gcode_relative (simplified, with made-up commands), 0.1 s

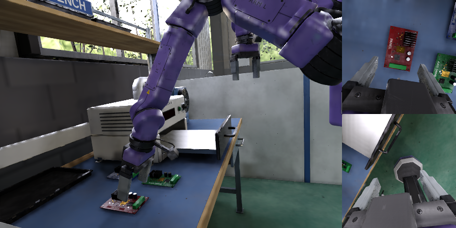R 484 89 332, 0 0 -100, 0 -100 0, 94. L 373 610 62, 23 24 -94, 71 -70 0, 94. Camera -189 695 340, 92 -36 -15, -38 -92 -10

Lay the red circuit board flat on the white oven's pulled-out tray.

G4 P0
